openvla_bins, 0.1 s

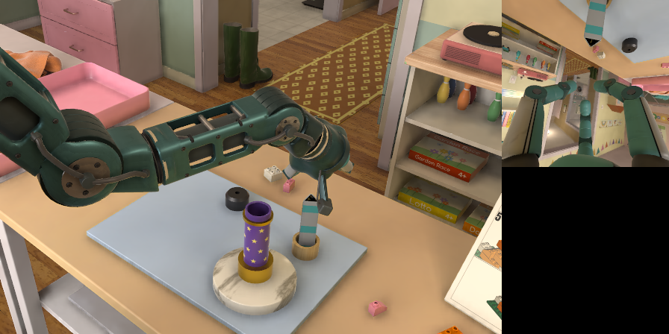R 111 -19 970, 7 9 99, -91 -40 10, 32, tips 0 -25 152, 21 12 152, -21 12 152. Camera 1519, 3 -83 -56

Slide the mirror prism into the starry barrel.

128 132 131 111 121 108 56 128 128 128 128 128 128 128 128 128
